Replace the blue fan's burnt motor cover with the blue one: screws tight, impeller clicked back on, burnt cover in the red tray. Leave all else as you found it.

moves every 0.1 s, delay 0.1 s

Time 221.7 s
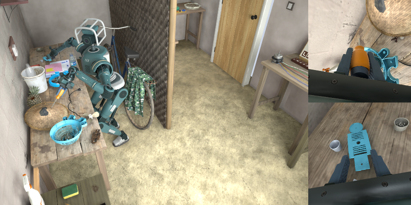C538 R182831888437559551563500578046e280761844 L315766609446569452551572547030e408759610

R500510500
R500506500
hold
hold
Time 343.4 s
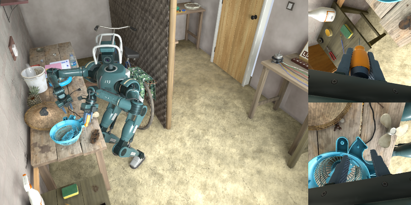C538 R329794602503598517562485577046e292747658 L378770541477589460556546569030e459735536

R491491535494457494500 L460506534511504493500e446489502
R491491535494457495500 L460506534511504493500
R491490534494457496500e492501542 L460505534511504493500
R491490534495457497500 L459505535511504493500
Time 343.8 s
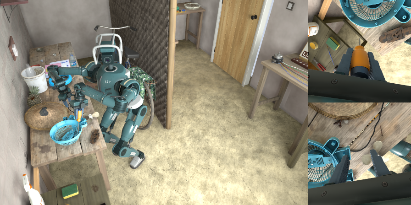C538 R326790615502599510511490599046e288749671 L363772554486595474563529572030e442732537

R492491534495457498500 L460505535511503493500
R492492534495458499500 L460506534511503493500
R492492529496463500500 L461507533510504494500
R494494522497471500500 L464509531510504495500
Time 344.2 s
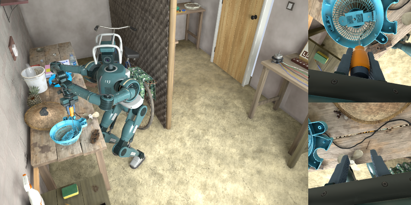C538 R322786629501600502451498587046e287750690 L346774569496599490569510572030e419732543

R497497512498484500500 L474517523508503496500
L484525513504501498500e483511508
L493528505
L498527501501500500500
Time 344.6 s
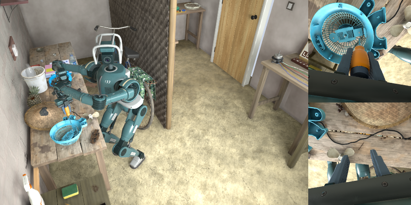C538 R321785634500600500434500575046e288751698 L336783578501600499572500570030e405737550

L500523500
L500518499
L500509500
hold
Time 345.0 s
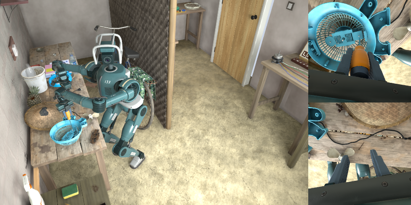C538 R321785634500600500434500575046e288751698 L336792578501600500572499570030e405742549

hold
hold
L500504499
L499509499
L499510499
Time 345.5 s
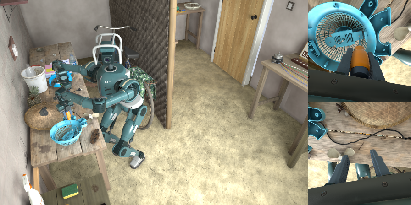C538 R321785634500600500434500576046e288751698 L336793578501600500572499570030e405743549

L499507499
L500504500
hold
hold
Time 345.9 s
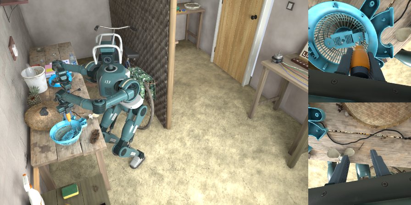C538 R321785634500600500434500576046e288751698 L336796578501600500572499570030e404744549

hold
L501502499
L501504499
L501506499
L500506500
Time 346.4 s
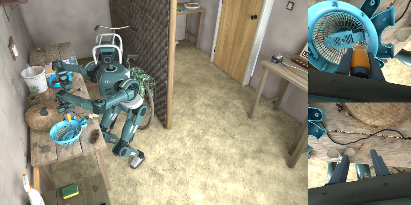C538 R321785634500600500434500576046e288751698 L336797577501600500572499570030e405745548

R500500500 L501508500
L501510500500504500500
L501511500500523500500
L501511500500544500500e500505499
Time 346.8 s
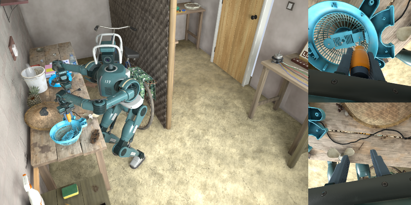C538 R322785634500600500434500576046e288751698 L336797577500600499576500565030e405745548

L501511500500554500500e500505499
L501511500500552500500e499507499
L501511500500534499500
hold
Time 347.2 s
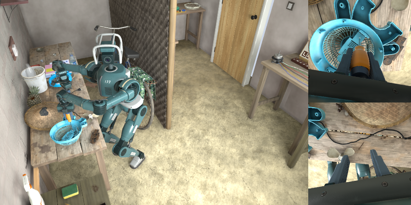C538 R322785634500600500434500576046e288751698 L336797578499600499600501498030e405746548

hold
L501511499
hold
L501510499
L501509499500505499500
L501509499499523499500
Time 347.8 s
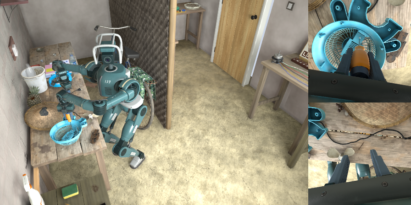C538 R322785634500600500434500576046e288751698 L336797578499600499600500494030e405746548

L502509499499543500500
L502509499499553500500
L502509499500555499500e500506499
L501509499499556499500e501504499
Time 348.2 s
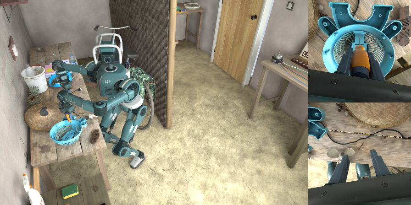C538 R322785634500600500434500576046e288751698 L337797578498600499580501440030e406748547

L501509499499556499500e501505499
L501509499499556499500e501505499
L501509499500555499500
L501509498500556500500
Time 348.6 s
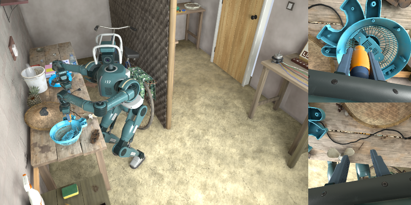C538 R322785634500600500434500576046e288751698 L337797578498600500512500401030e406748547

L501509499500556500500
L501509499499555500500e499504500
L501509499499555499500
L500509499499556499500
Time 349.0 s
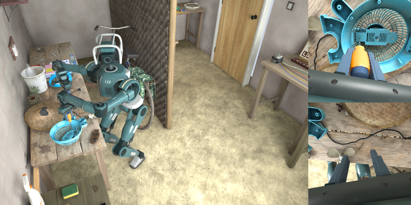C538 R322785634500600500434500576046e288751697 L337797577498600501438499422030e407750546

L500509499499556499500
L500509499499556500500e499505500
L501509499499556500500e499503500
L500509499499556499500e498505501
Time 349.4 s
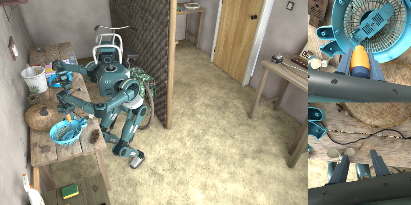C538 R322785634500600500434500576046e288751697 L337797577498600502400498490030e406751546

L500509499499555499500e496506502
L500509499499555499500e499503501
L501509500499556500500
L501509500499556500500
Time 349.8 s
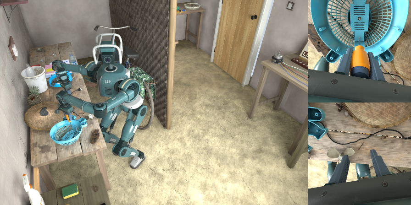C538 R322785634500600500434500576046e288751698 L336797577499600502423498564030e405751547

L500509500499556499500
L500509500499556499500
L501509500499552499500e498503501
L501507499499533499500e498500501
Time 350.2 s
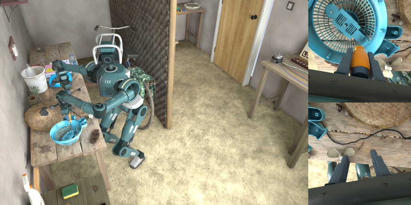C538 R322785634500600500434500576046e288751698 L336797577500600501492499600030e404753547

L500504499500513499500e499498501
L500500499e499498501
L500496499499498499500
L501495500499479499500
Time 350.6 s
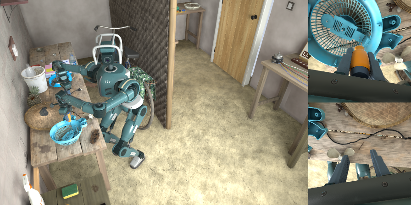C538 R321785634500600500434500576046e288752697 L336797577501600501511499599030e404752548

L500497500500458499500
L500499499500449500500
L501500499500447500500e503498498
L501500500500446500500
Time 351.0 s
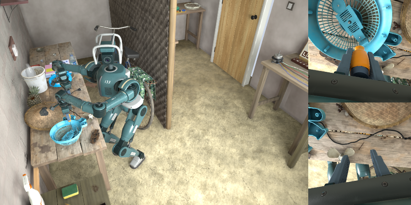C538 R321785634500600500434500576046e288751697 L336796577501600501453500588030e404751548

L501500500500446499500
L500500500501446499500e502497499
L501500500501446500500
L501500500500446500500
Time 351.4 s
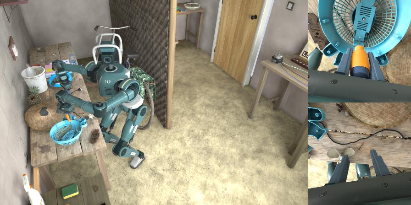C538 R321785634500600500434500576046e288751698 L336796577500600502402499519030e405750547

L501500500500446499500e501495500
L500500500500446499500
L500499500500446499500
L501500501500446499500
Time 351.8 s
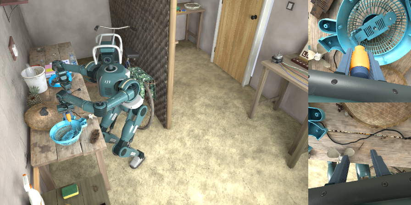C538 R321785634500600500434500576046e288751697 L337796577499600501418500443030e406749547

L500500501500447500500
L500500501500447500500e501495500
L500500501501446500500
L500500501501446499500
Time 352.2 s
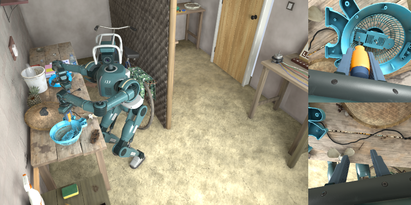C538 R321785634500600500434500576046e288751697 L337796577499600500474499404030e406748547

L500500501500446499500e500496501
L500500501500446499500
L499500501500446500500
L499500500500446500500e499493502
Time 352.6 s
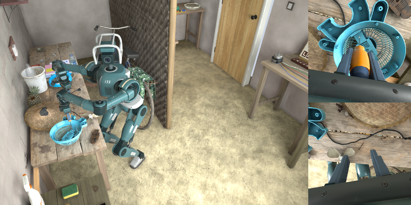C538 R321785634500600500434500576046e288751698 L337796578499600499551500414030e406746547

L499499500500446500500
L499499500501447500500
L500500500501447499500
L500500500500446499500e499494502
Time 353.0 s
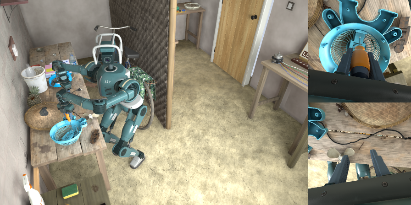C538 R321785634500600500434500576046e288751698 L336796578500600499597500475030e405744548

L499500500500446499500
L499500500500446500500
L500500499500450500500
L500500500500469500500e501494501
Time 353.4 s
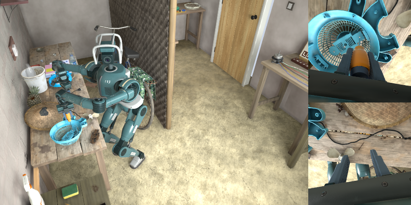C538 R321785634500600500434500576046e288751698 L336796577501600499585500552030e405742549

L500500500500488500500
hold
hold
L499501501
L499503501
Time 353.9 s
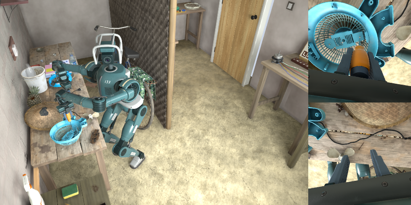C538 R321785634500600500434500576046e288751698 L336796577501600499574500567030e405741549

L500505501
L500506501
L501506500
L501508500500504500500
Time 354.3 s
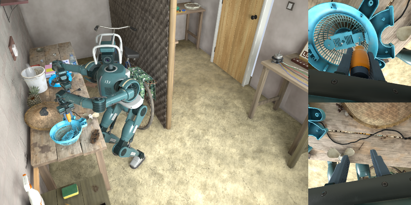C538 R322785634500600500434500576046e288751698 L336797578501600499574500567030e405742549

L501509500500522500500
L501509500500542499500
L501509500500552499500
L501509500500555500500e501507498
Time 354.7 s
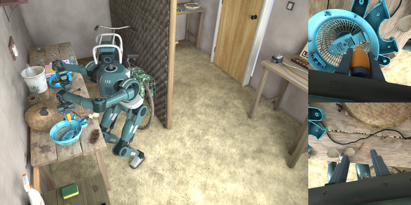C538 R322785634500600500434500576046e288751698 L336797578500600499591501542030e405743549

L502509500500556500500e501505498
L501509499500553500500
L501509499500541499500
L501509499500527499500
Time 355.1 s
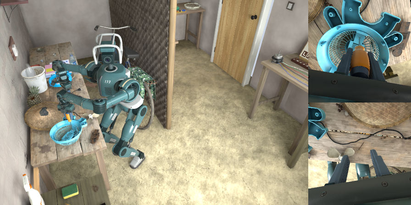C538 R322785634500600500434500576046e288751698 L336797578499600499591500459030e405745548

L501509500500521500500
L501509499500520500500
L500509499500519499500
L500509499500521499500
